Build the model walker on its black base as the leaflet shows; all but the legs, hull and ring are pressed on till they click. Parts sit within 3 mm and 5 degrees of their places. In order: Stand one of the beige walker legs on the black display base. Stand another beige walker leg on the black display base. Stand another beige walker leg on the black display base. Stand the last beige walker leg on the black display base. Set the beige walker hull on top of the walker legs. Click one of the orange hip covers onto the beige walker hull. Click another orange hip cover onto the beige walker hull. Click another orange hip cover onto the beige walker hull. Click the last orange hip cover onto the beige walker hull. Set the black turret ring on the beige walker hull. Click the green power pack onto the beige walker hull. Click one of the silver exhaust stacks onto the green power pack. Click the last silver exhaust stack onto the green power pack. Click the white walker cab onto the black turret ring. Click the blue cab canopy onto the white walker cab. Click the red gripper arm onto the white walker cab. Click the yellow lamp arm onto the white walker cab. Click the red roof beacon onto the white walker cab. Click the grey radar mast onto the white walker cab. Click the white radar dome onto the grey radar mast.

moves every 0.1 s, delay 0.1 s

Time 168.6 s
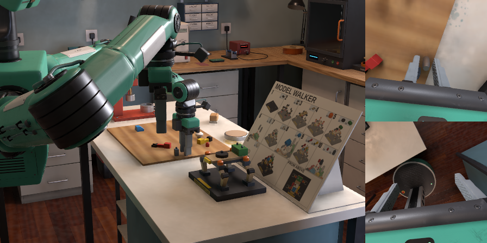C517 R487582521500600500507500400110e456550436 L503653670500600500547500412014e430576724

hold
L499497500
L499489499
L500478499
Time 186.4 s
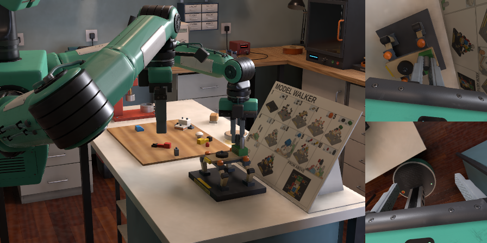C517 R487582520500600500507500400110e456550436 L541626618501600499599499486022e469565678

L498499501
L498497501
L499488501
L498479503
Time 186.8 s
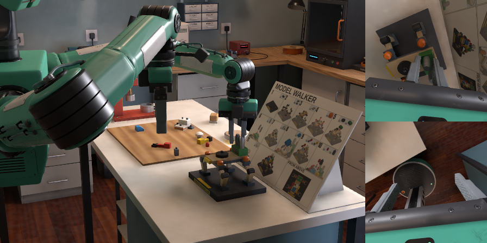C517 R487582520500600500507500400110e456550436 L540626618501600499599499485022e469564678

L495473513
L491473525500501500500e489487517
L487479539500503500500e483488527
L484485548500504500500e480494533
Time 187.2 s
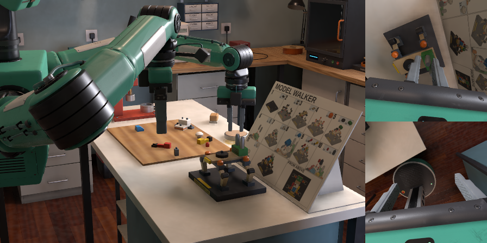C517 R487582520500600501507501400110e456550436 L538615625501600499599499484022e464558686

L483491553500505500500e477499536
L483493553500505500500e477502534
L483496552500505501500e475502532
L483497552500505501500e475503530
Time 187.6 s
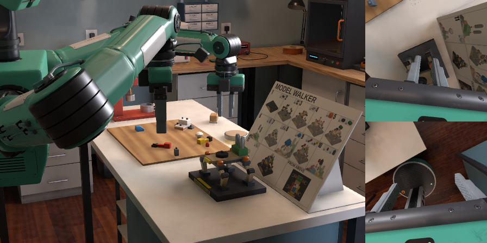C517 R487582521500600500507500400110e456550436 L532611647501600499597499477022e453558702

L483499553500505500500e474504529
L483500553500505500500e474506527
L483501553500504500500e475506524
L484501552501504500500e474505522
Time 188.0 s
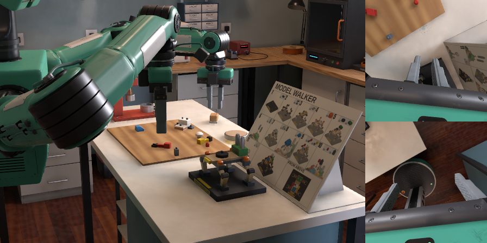C517 R487582521500600500507500400110e456550436 L525611670500600499595499470022e440560714

L484502552501505500500e475506520
L483503552500505500500e475507519
L483504552500505500500e476507517
L483505552500505500500e477507515
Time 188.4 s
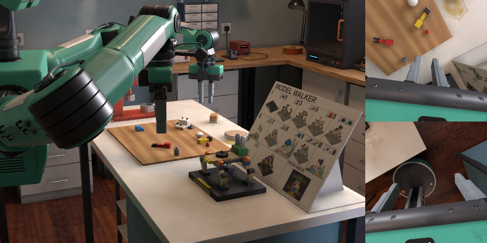C517 R487582521500600500507500400110e456550436 L518613692500600499593499464022e428563723

L484507551500505500500e479508513
L484508551501505500500e478508512
L484510551501505500500e481508510
L484511550500504500500e482509509
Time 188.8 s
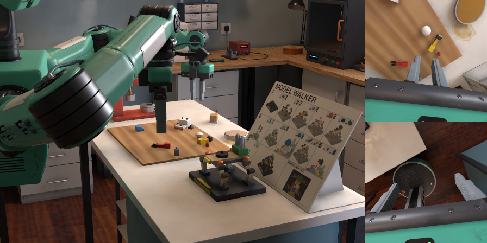C517 R487582521500600500507500400110e456550436 L512616714500600500590500456022e418566729

L484513550500504500500e484510508
L485515549501505500500e487508506
L486519546501505500500e490507504
L487521542501504500500
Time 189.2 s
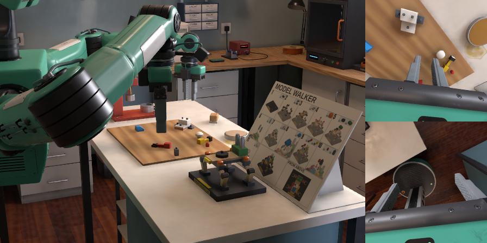C517 R487582521500600500507500400110e456550436 L506623736500600500587500450022e412569732

L488523535500503500500
L491524526500502499500
L494523516
L496521509
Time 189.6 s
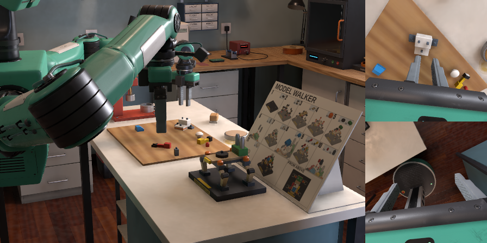C517 R487582521500600500507500400110e456550436 L502633750500600499585499447022e409574733

L498517503501500500500
L499511500
L499505499
hold
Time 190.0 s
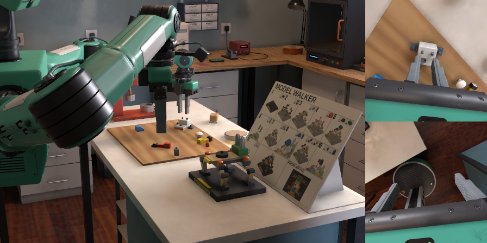C517 R487582521500600500507500400110e456550436 L501640752500600500585500447022e410576733

hold
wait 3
L500498498
L500498497
hold
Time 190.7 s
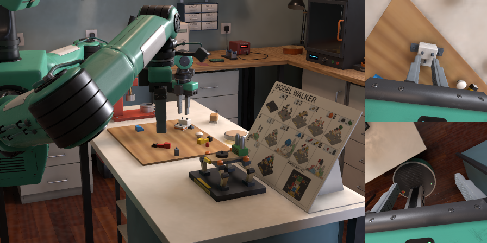C517 R487582521500600500507500400110e456550436 L501640751500600500585500447022e410576733

hold
L499499500
L499500500500500500532
L499506500
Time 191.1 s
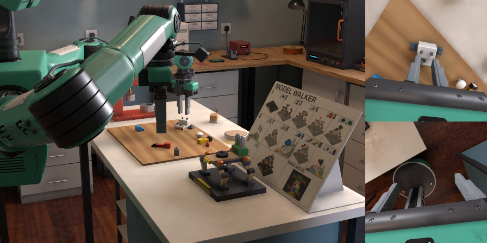C517 R487582521500600500507500400110e456550436 L501641751500600500585500447037e410576733

L499512500
L499517500
L499518499
L499515499e504502498
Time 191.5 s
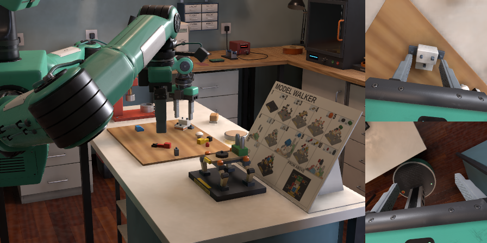C517 R487582521500600500507500400110e456550436 L501647751500600500585500447054e410579733

L499509499
L500503500
hold
L499499499
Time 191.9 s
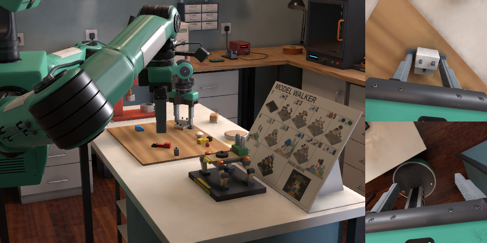C517 R487582521500600500507500400110e456550436 L501650751500600500585500447054e411579733

hold
L499498499500501500460
L499499500500501500460
L499499500500500500460
L499499500500500500490
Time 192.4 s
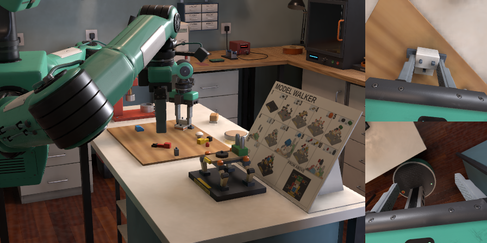C517 R487582521500600500507500400110e456550436 L501650751500600500584500446041e411579733

L499497499500500500490
L500488498500500500490
L500477496
L501467489
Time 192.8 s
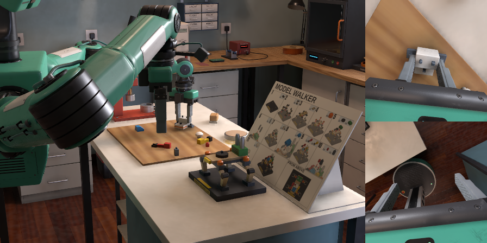C517 R487582521500600500507500400110e456550436 L501646751500600500584500446041e410577733

L503461480500502500500
L505461469500504500500
L507464459500506500500e507485497
L509469453500507500500
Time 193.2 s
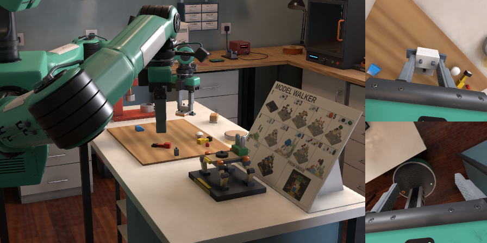C517 R487582521500600500507500400110e456550436 L504630739500600500581500442041e410572733

L509474450500507500500
L510479448500507500500
L510481447499507500500e518490492
L510484446499507500500e522489490
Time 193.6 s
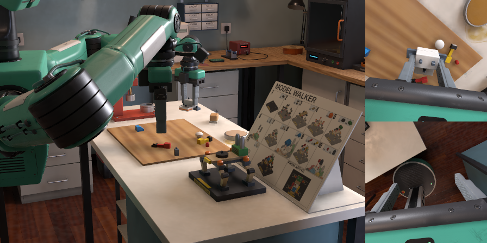C517 R487582521500600500507500400110e456550436 L508621717501600500575500433041e415568730

L509486447500507500500e523491489
L509488446500507500500e523492488
L510490445500507500500
L510492446500507500500
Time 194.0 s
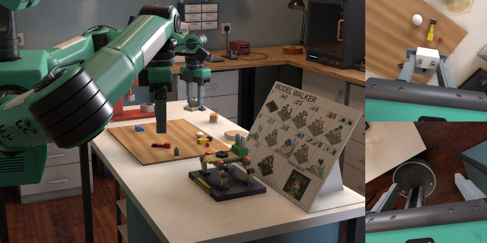C517 R487582521500600500507500400110e456550436 L513616693501600501567500426041e425564725

L510493446499507500500
L510494445499507500500e529492480
L510495445500506500500
L510496445500507500500
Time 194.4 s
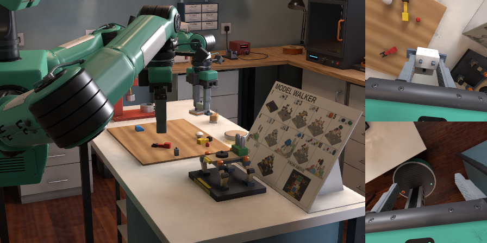C517 R487582521500600500507500400110e456550436 L517614670500600501560500420041e437561717

L510498445499507500500
L510499445499507500500e531495471
L510499445500507500500
L510500446500507499500
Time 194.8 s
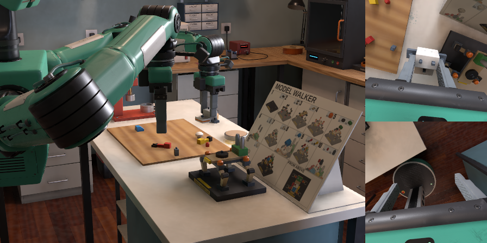C517 R487582521500600500507500400110e456550436 L522613646500600500551500414041e450559705

L510503446500507499500
L510504448500506499500e528501464
L509505450500506500500e526499462
L508506456499506500500e521502467
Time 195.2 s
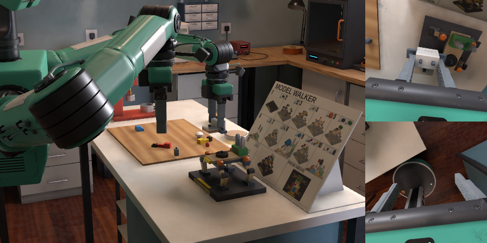C517 R487582520500600500507500400110e456550436 L527615623500600501542501409041e461559690

L506508463499505500500
L505510473
L503511482500501499500
L501510491
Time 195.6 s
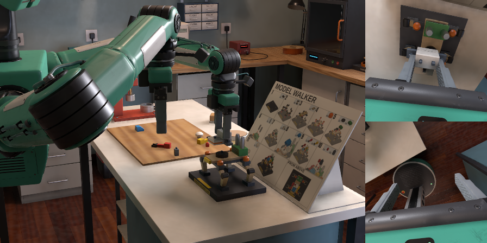C517 R487582520500600500507500400110e456550436 L529620610500600500538500407041e467562680

L499509496
L499506499
L499503500
hold
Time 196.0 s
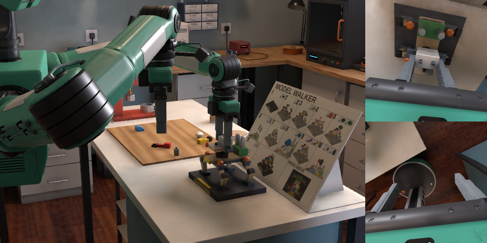C517 R487582520500600500507500400110e456550436 L529623609500600500538500407041e468564679

hold
L499499501
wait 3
L499499502
L498499503
hold
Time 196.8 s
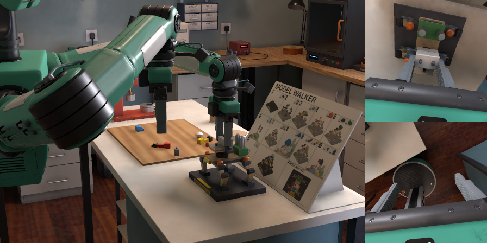C517 R487582520500600500507500400110e456550436 L529623610500600500538500407041e468564680

hold
L499499500
hold
L499500500
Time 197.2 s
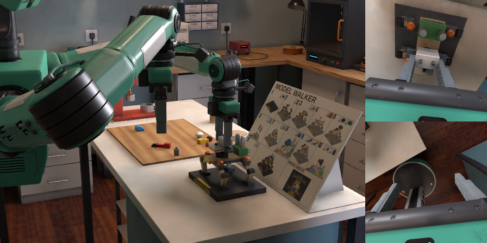C517 R487582520500600500507500400110e456550436 L529623610500600500538500407041e468564680

L499501500
L499502500
L499503500
L498504500
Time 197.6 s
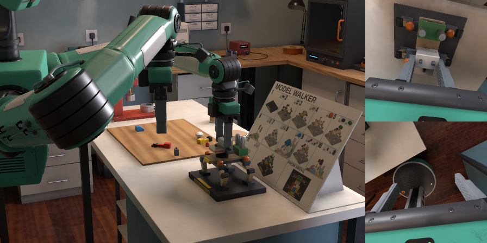C517 R487582520500600500507500400110e456550436 L529624609500600500538500407041e468565680

L498504501
L499506501
L499505501
L499505500
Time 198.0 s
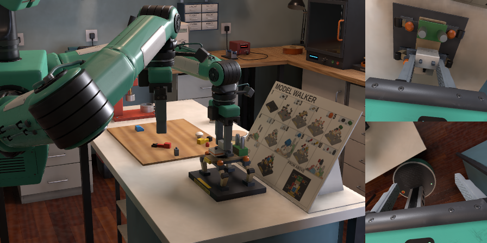C517 R487582520500600500507500400110e456550436 L529626609500600500538500407041e468566680

L499507500
L499509500e501502498
L499511501
L500500501
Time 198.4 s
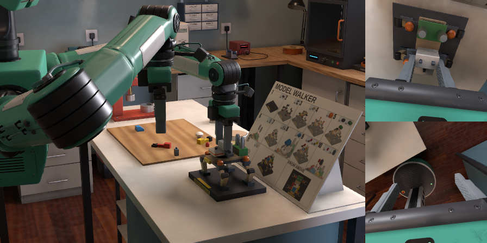C517 R487582520500600500507500400110e456550436 L529626609501600500538500407041e468565679

L499499501
hold
hold
hold
